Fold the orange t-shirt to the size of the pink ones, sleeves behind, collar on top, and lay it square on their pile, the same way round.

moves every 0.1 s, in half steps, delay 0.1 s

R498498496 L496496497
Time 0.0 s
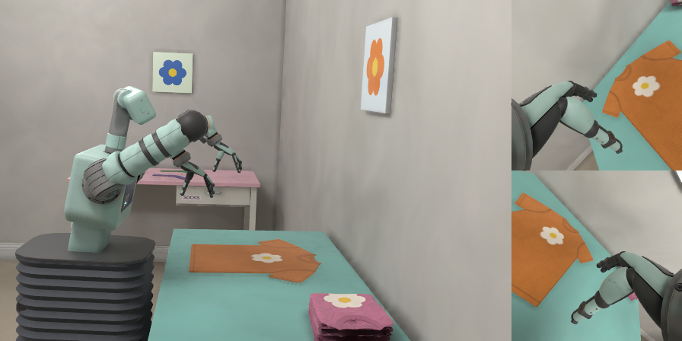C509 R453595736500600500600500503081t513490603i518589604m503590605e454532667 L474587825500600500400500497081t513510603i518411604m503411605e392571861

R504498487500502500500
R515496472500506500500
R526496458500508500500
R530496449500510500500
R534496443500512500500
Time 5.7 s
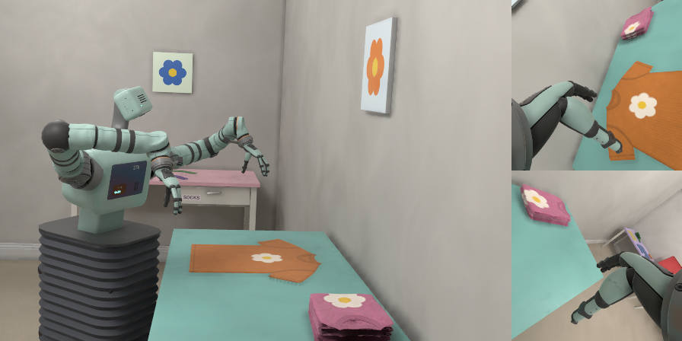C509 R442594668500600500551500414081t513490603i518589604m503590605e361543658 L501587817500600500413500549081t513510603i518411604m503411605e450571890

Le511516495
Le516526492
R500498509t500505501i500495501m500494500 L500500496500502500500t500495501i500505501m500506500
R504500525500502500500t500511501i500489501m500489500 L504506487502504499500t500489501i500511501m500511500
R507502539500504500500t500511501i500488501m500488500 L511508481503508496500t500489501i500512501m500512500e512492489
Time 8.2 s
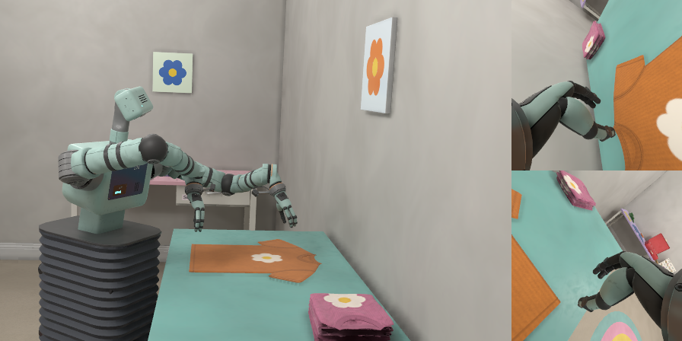C509 R454627743494600498527500404049t513509605i518570606m504571605e420555705 L537629779528595511459501591049t513491605i518430606m504429605e474607852

R498552548500508500500 L535550476504518491500
R497552542502506499500 L532550479504514494500
R495550534502506499500 L529546483502512495500
R494548528501506502500 L527540486501512493500
R494546523e505550522 L523538488504510494500
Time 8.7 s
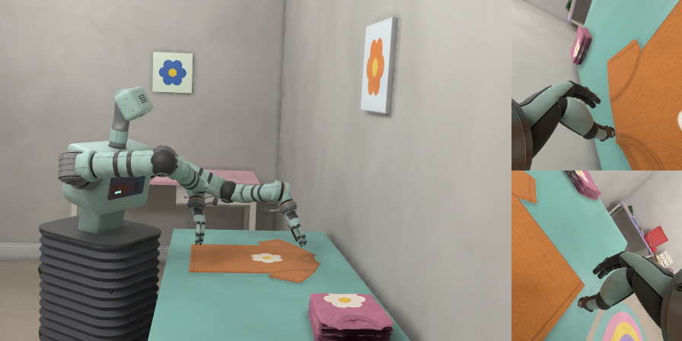C509 R454642756492600498521500402049t513508605i518570606m504571605e425568718 L547644772535593510475499597049t513491605i518430606m504429605e475612840

R492542520500502500500 L520534490502508495500
R493536517500504500500 L517528489500508496500
R495526512 L512518494501506497500
L504506498
hold
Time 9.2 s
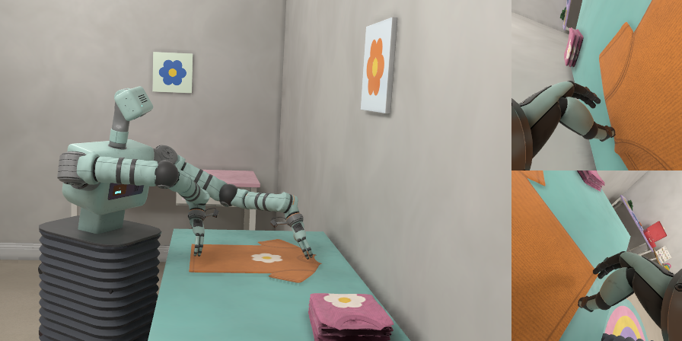C509 R452654761491600498517500402049t513508605i518570606m504571605e426578724 L553654770539592508483498598049t513491605i518430606m504429605e475613832

hold
hold
hold
hold
L495492498
hold
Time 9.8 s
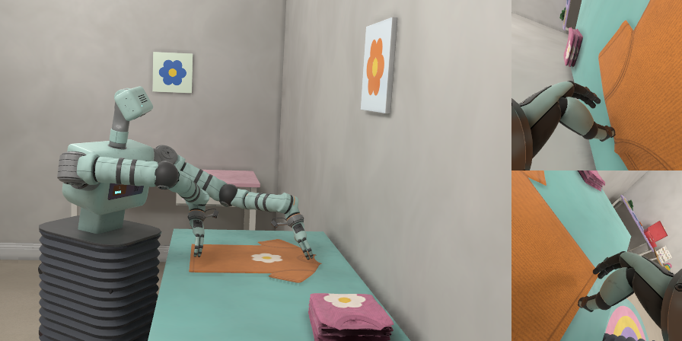C509 R452654761491600498518500402049t513508605i518570606m504571605e426578724 L553654770540591508483499598049t513491605i518430606m504429605e475613832

L496492500
hold
hold
R497504499 L500504500
R496512500501500497500 L503512501499500498500
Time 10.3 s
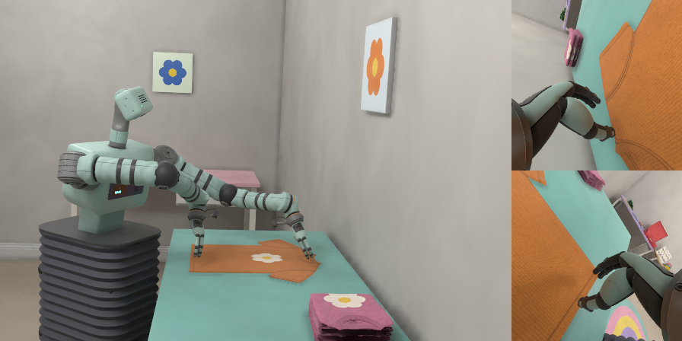C509 R452654761491600498517500402049t513508605i518570606m504571605e426578724 L553654770540591508483499598049t513491605i518430606m504429605e475613832

R496518500500500496500 L504516500497500499500
R495520498500500496500 L505518502497500499500
R496520497500500496500 L507518501496500497500
R496520500500500496500 L506520499495500498500
R496516500502500495500 L504518500
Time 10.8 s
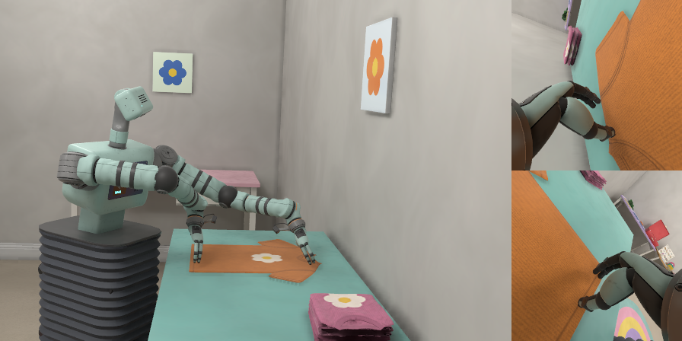C509 R452660761495600498517499402049t513508605i518570606m504571605e426582725 L556660770541591506483502599049t513491605i518430606m504429605e475614830

R495512498 L503512501
R496506497 L500504500
hold
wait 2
R497498499 L496498500
R497500499 L498500501
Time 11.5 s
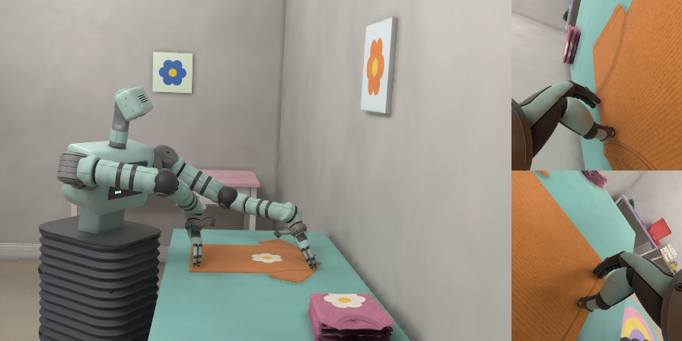C509 R452663761497600499517500402049t513508605i518570606m504571605e426584724 L557663770541591505483503598049t513491605i518430606m504429605e475615827

hold
R497500499 L497498499
L497500499499500498500
hold
L498500501
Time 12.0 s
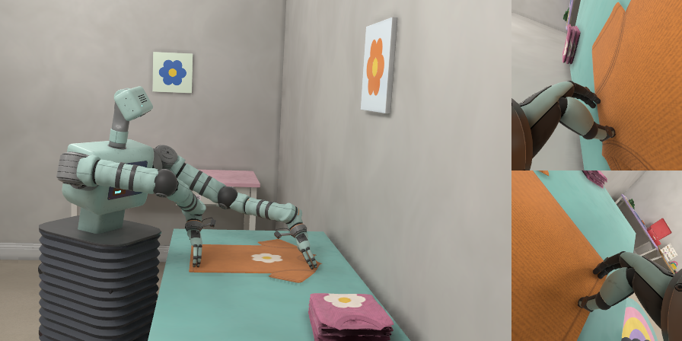C509 R452663761497600499518500402049t513508605i518570606m504571605e426585725 L557664770541591504483503598049t513492605i518430606m504429605e474615826

R500500500
Li500499499
R497500499 Lt500500499
L498500501
hold
Li501499500
Rt499499499i500501499
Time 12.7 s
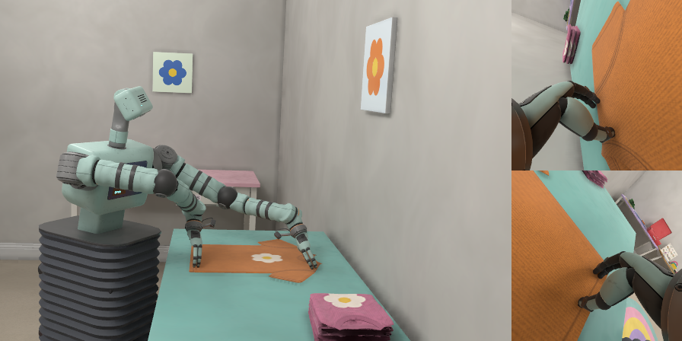C509 R452664761497600499518500402050t513508604i518571605m504571605e426585725 L558664770541591504483503598050t512492604i518429605m504429605e474615826

Li501499501
Rm500499500 L498500501t501500501
R497502499 L498502501
hold
Li500499500
Rt499499501 L500504500
R499502498i500500501
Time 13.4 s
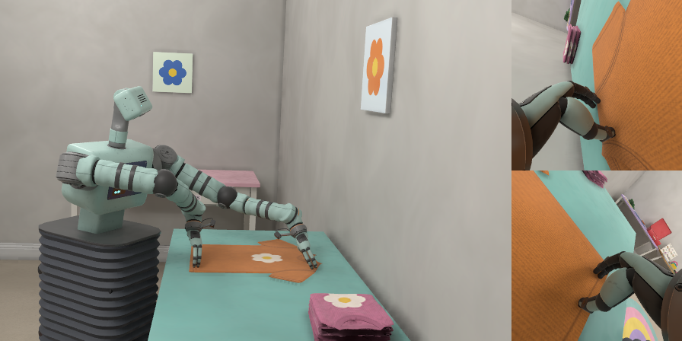C509 R452664761497600499518500402050t513508604i518571605m504571605e426585725 L558664770541591504483504598050t513492605i518430605m504429605e474615826

R499504498
hold
hold
R498502501
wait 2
Li500498500
Rt500501500i500498500m500497500 Lt500498500i500502500m500503500
Rt500504500i500496500m500495500 Lt500496500i500505500m500505500
Rm500495500 L498502501m500505500
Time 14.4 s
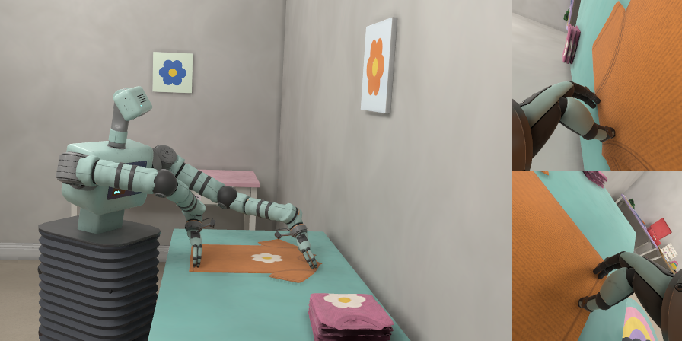C509 R452664761497600499517500402049t513509605i518570606m504569605e426585725 L558664770541591504483503598049t512492605i518430605m504431605e475614825

R499502498i500496500m500495500 Lt501495500i500505500m500505500
Rt500504500i500495500m500495500 Li500505500m500505500
Ri500495500m500495500 Lt501495500i500505500m500505500
Rt500504500i500495500m500495500 L496504502m500505500
Rt500505500i500494500m500495500 Lt501495500i501505500m500505500
